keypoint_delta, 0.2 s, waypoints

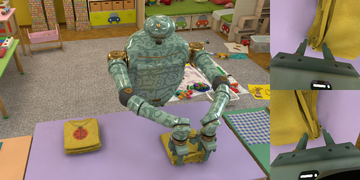R 191 914 788, 0 100 4, 23 4 -97, 50. L 320 917 817, -1 100 5, -24 -5 97, 50. Base. Camera 1683, 0 55 83, 100 1 0

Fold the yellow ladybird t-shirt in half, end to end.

R501496496498498506498501506 L501496497498498504498501505 B501500500
